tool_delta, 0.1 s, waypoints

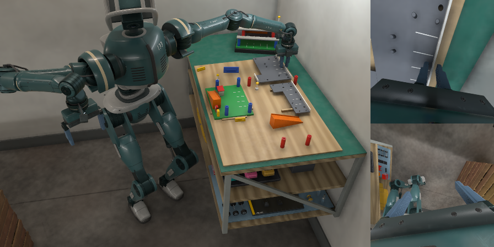R -380 814 893, 0 100 0, -78 0 -63, 110. L 499 1030 1639, 0 100 2, 99 0 14, 20. Base. Camera 1071, -3 66 75, 100 4 0

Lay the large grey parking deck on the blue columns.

R500500500 L500500499500499501480 B500500500
